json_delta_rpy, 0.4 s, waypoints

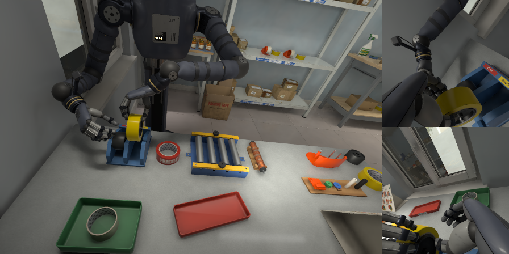R 479 -253 183, 17 88 -45, 98 -18 1, 34, tips 15 22 125, 21 71 126, 4 71 126, -13 72 122, -28 74 109. L 439 -173 196, 31 -18 -93, 33 94 -7, 38, tips 16 -17 124, 20 -70 125, 4 -71 125, -12 -70 121, -28 -68 109. Base. Camera 1033 -193 628, -72 32 -62, 30 94 14

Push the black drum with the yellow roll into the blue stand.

{"right": {"position": {"x": -0.1, "y": 0.0, "z": 0.0}, "thumb": {"thumb_x": -0.2, "thumb_y": 0.1, "thumb_z": 0.0}, "index": {"index_x": 0.0, "index_y": 0.1, "index_z": 0.0}, "middle": {"middle_x": 0.0, "middle_y": -0.5, "middle_z": 0.0}, "ring": {"ring_x": 0.0, "ring_y": 0.1, "ring_z": 0.0}, "little": {"little_x": 0.0, "little_y": 0.2, "little_z": 0.0}}, "left": {"position": {"x": -0.3, "y": 1.8, "z": -24.9}, "rotation": {"roll": 0.6, "pitch": 0.4, "yaw": 0.0}, "grip": 0.24, "thumb": {"thumb_x": -2.0, "thumb_y": -20.0, "thumb_z": -4.0}, "index": {"index_x": 0.6, "index_y": 12.5, "index_z": -2.5}, "middle": {"middle_x": -0.4, "middle_y": 4.7, "middle_z": -1.6}, "ring": {"ring_x": 0.3, "ring_y": 3.4, "ring_z": -1.0}, "little": {"little_x": 0.1, "little_y": 0.2, "little_z": 0.0}}, "base": {"forward": 0.2, "left": 0.0, "turn_left": 0.0}}
